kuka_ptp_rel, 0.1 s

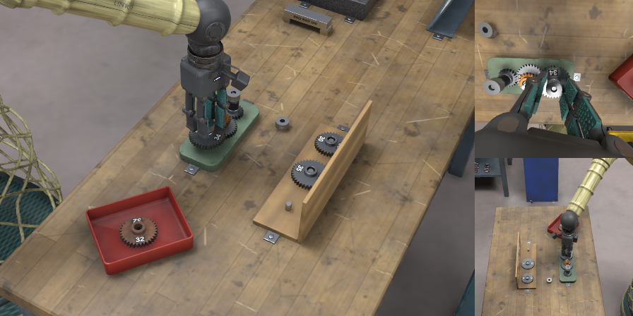R joints 133 7 46 93 -42 -62 70, 737 80 86, 0 -1 -100, -25 -97 1, 34. Torso joints 517. Base. Camera 1271 -795 1042, -33 61 -72, 87 49 2

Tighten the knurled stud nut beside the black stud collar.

PTP_REL {A1 -1.50, A2 1.49, A3 2.34, A4 0.13, A5 -2.39, A6 -1.26, A7 -10.75}
SET_torso({t1 -0.9})
